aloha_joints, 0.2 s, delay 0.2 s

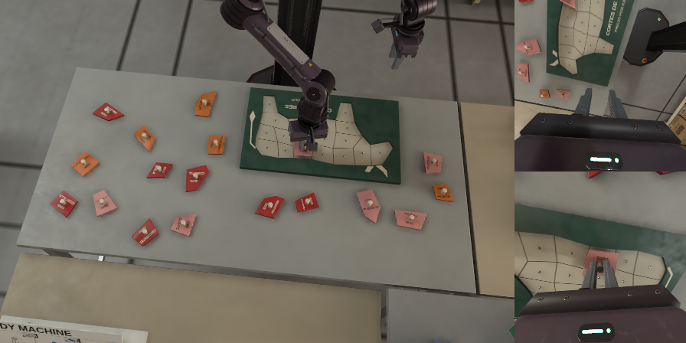R joints 93 -3 -121 58 -64 18 -36, 556 7 52, 0 0 -100, 18 -98 0, 12. L joints 148 49 -133 122 -76 32 -113, 406 241 292, 0 -1 -100, -100 -8 0, 30. Torso joints 742. Base. Camera 1293 -131 1345, -44 -1 -90, -3 100 1
[2.590, 0.861, -2.322, 2.123, -1.333, 0.564, -1.972, 0.28, 1.616, -0.054, -2.107, 1.015, -1.122, 0.306, -0.621, 0.11, 0.742, 0.000, 0.000, 0.000]

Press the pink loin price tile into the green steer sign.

[2.590, 0.862, -2.322, 2.123, -1.334, 0.564, -1.971, 0.28, 1.599, -0.061, -2.116, 0.998, -1.111, 0.302, -0.625, 0.00, 0.742, 0.000, 0.000, 0.000]
